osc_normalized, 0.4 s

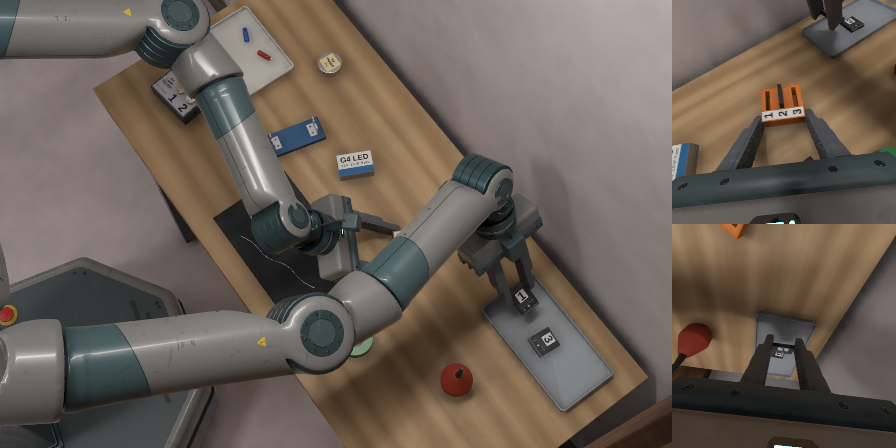R 820 -311 61, 14 -43 -89, 96 28 2, 34. L 673 -166 22, 66 -19 -73, -27 -96 0, 67. Camera 405 -620 1582, 12 32 -94, 92 -39 -2

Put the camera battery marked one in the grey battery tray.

[0.019, -0.036, -0.159, -0.069, -0.005, 0.039, 0.56, 0.000, 0.000, 0.000, 0.000, 0.000, 0.000, 0.06]
